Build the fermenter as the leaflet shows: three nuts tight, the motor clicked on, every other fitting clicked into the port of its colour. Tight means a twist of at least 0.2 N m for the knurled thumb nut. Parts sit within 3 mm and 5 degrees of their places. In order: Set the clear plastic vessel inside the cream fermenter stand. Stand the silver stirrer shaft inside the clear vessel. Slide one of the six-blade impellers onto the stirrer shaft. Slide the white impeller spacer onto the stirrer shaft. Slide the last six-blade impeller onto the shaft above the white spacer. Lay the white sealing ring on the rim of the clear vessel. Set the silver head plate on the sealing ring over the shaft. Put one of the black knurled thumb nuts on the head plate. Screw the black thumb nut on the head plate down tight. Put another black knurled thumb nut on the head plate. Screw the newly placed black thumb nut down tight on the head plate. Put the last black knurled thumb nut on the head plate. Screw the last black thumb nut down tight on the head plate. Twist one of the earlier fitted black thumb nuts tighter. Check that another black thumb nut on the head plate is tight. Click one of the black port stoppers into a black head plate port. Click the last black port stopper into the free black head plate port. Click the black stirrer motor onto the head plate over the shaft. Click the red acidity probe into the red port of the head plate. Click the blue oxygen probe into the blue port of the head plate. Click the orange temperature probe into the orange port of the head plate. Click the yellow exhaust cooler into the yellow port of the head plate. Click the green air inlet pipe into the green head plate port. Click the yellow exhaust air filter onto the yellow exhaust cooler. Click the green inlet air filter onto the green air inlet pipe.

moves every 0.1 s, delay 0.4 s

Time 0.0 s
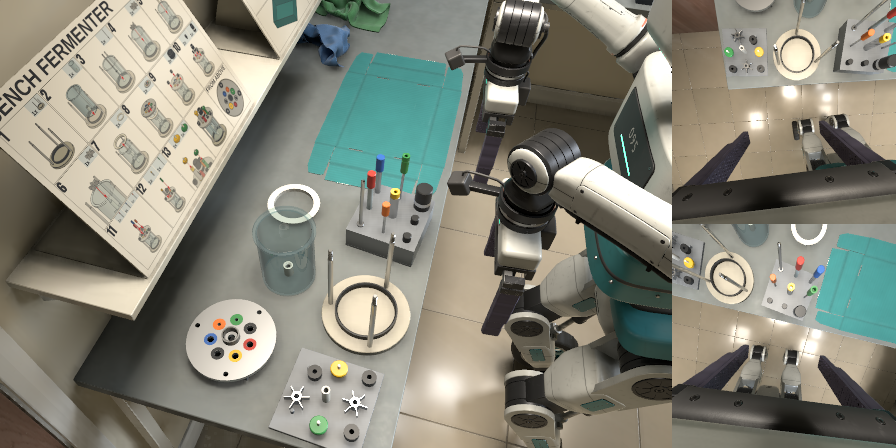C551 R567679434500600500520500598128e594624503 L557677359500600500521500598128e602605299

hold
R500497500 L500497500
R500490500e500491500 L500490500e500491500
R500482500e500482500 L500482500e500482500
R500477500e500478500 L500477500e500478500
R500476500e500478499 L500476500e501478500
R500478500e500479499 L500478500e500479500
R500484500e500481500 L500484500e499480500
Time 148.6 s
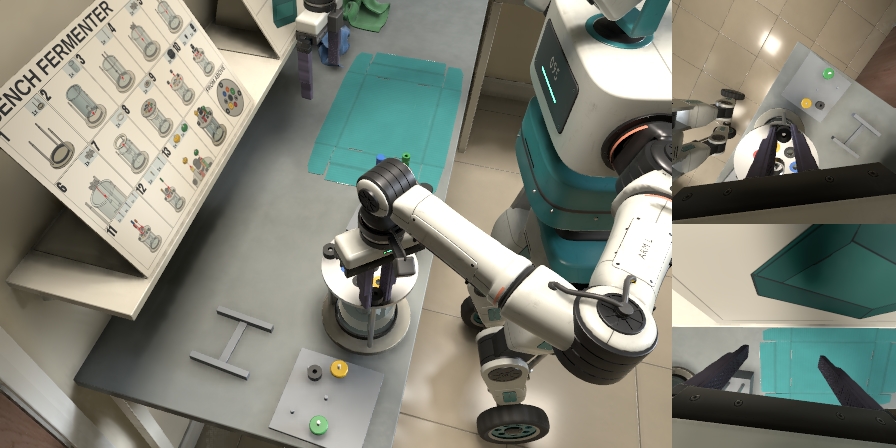C551 R492689506500600500542500591128e555627547 L515699369500600500402500480025e569635318

L501500500500554499500
L501500500500554499500
L501500500500554499500
L501500500500554499500e499499501
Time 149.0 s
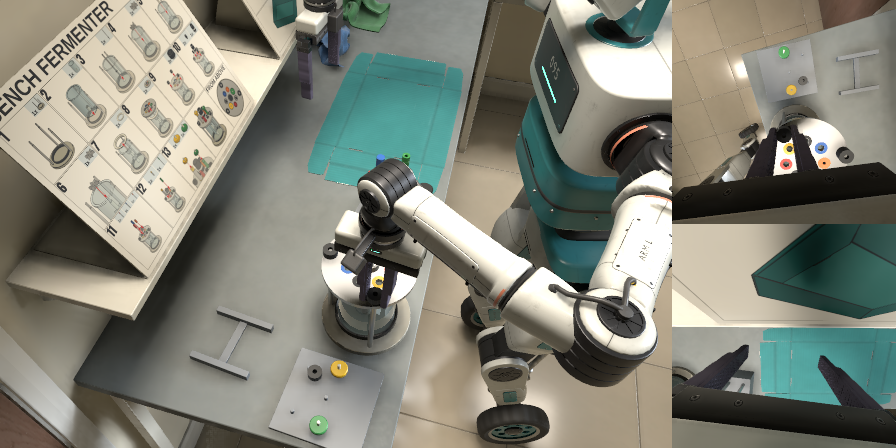C551 R492689506500600500542500591128e555627547 L515699369500600500418500558025e570635318

L501500500500554499500
L501500500500554499500
L501500500500551499511
L501500500500532500500
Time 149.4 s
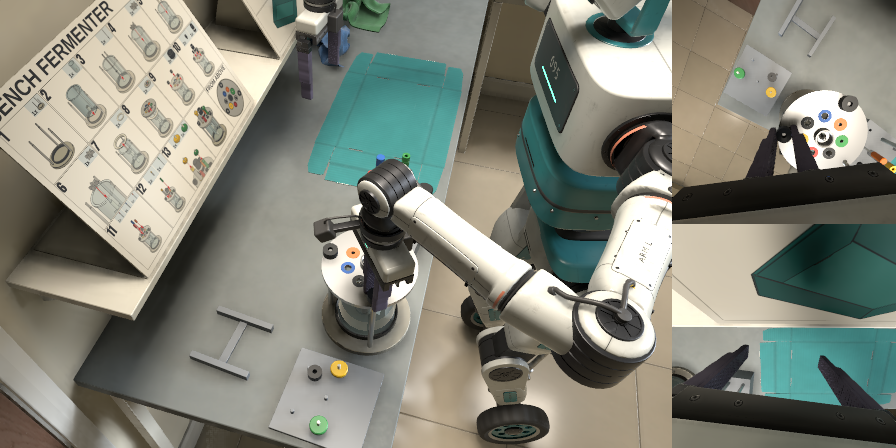C551 R492689506500600500542500591128e555627547 L515699369500600500487500599025e570636318

L501500500500508500500
L501500500500480499500e499496501
L500500500499457500500
L499500500499447500500
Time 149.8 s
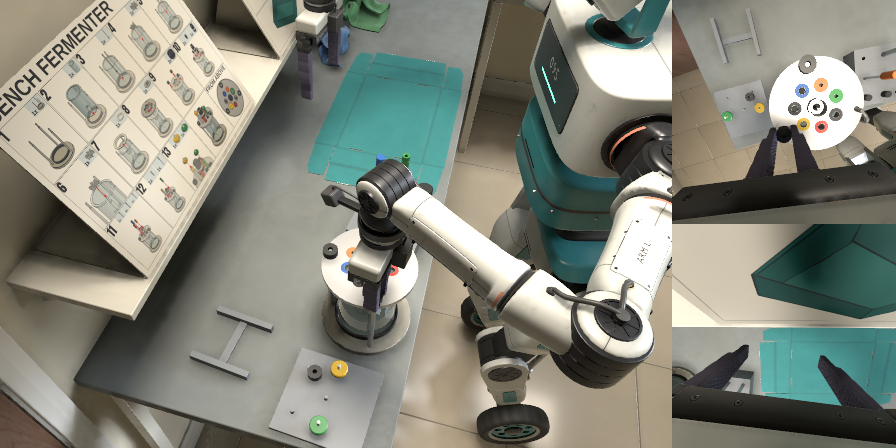C551 R492689506500600500542500591128e555627547 L515699369500600500552500585025e570637318

L500500500500446500500
L500500500500446500500
L500500500500446500500e501496500
L500500500499446500500
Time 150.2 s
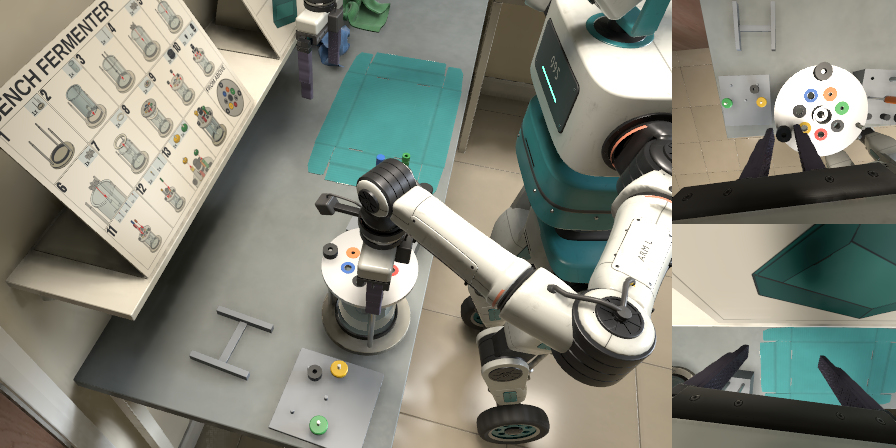C551 R492689506500600500542500591128e555627547 L515699369501600500503500600036e569636318

L500499500499445500500
L500500500500445501500
L500500500500446501500
L500500500500446500500
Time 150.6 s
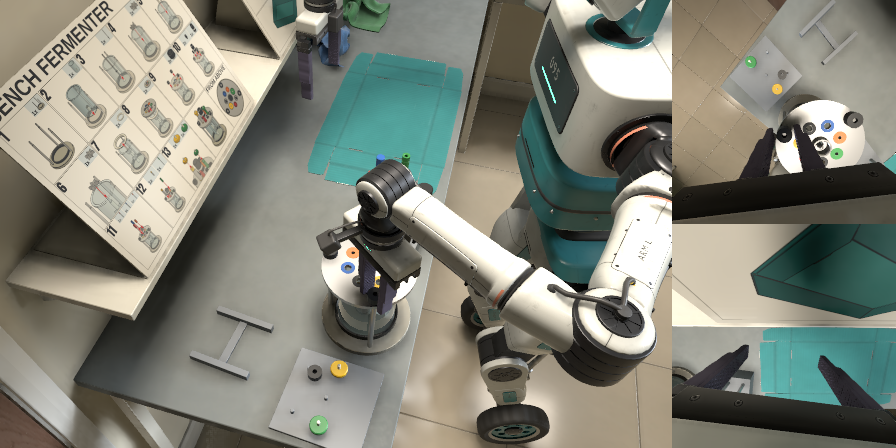C551 R492689506500600500542500591128e555628547 L515699369501600499429501570036e569635318

L500500500500446500500e498496502
L500500500500446500500
L500500501500446500500
L500501500499446500500
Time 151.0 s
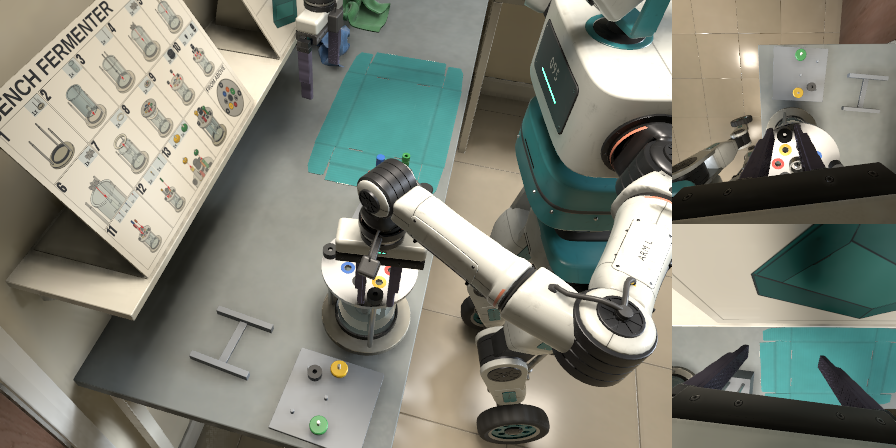C551 R492689506500600500542500591128e555628547 L515699369501600500400501495036e569635318

L499500500499446500500
L500500500500446501500e501497500
L500500500500446501500
L500499500499446500500
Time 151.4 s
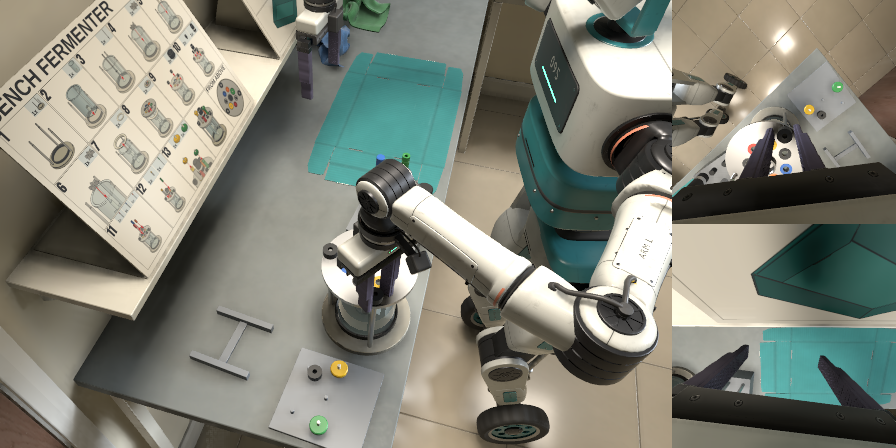C551 R492689506500600500542500591128e555627547 L515699369501600500436500423036e569635318

L500500500499445500500
L500500500500445500500
L500500500500446500500e501495500
L500500500500446500500
